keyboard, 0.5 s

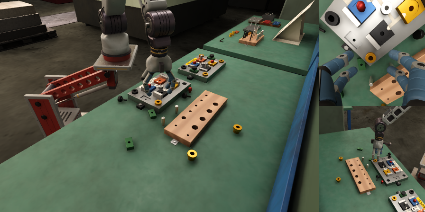R 4 408 640, 0 100 3, 98 -1 21, 67, tips 19 -42 147, 18 41 147, -18 39 147, -18 -39 147. Base. Camera 503, 1 61 79, 100 -2 0

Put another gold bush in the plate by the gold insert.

> d113 r1 s52 q29 l3
